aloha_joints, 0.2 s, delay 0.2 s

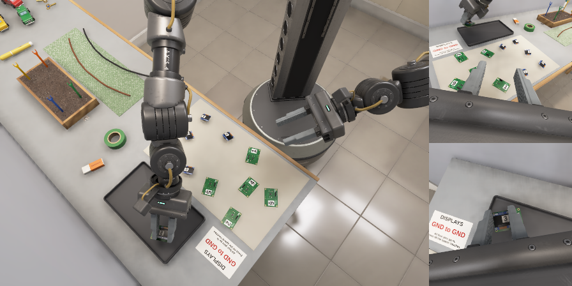R joints 76 44 -109 47 -24 -6 -66, 739 -571 887, 63 -18 -75, -25 -97 2, 26. L joints 53 -4 -71 70 -29 -7 -139, 528 -264 968, 15 -91 -38, -99 -12 -11, 48. Torso joints 806. Camera 845 -427 1556, -45 -1 -89, 5 100 -4
[0.924, -0.072, -1.243, 1.223, -0.507, -0.127, -2.431, 0.44, 1.322, 0.771, -1.906, 0.822, -0.417, -0.108, -1.159, 0.24, 0.806]

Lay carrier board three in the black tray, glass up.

[0.924, -0.071, -1.243, 1.224, -0.508, -0.126, -2.430, 0.44, 1.278, 0.707, -1.909, 0.692, -0.396, -0.071, -1.166, 0.00, 0.806]
